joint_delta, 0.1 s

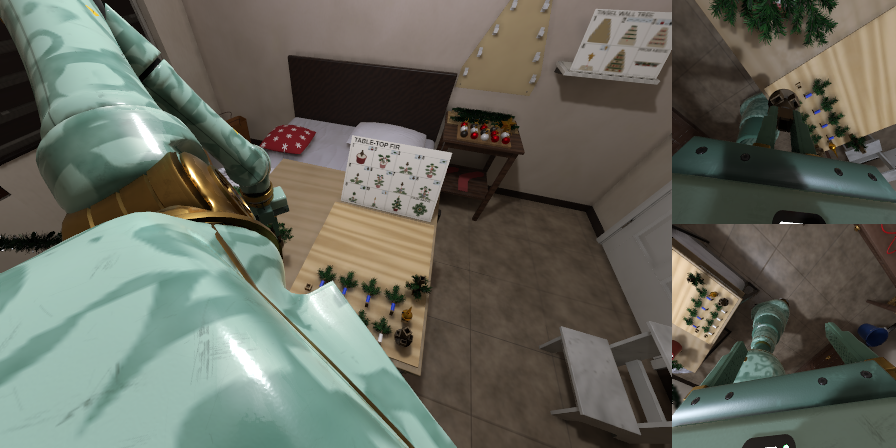R joints 126 54 -94 116 -106 129 -161, 337 -236 650, 0 0 -100, 0 -100 0, 110. L joints 17 117 -74 128 89 -36 113, 145 499 322, 0 -2 -100, 99 -13 1, 19. Torso joints 563. Base. Head 56 49. Camera 60 65 818, 37 55 -75, 83 -56 0

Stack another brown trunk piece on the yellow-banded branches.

R498500501502500498503500 L547551476418734480241483 T501
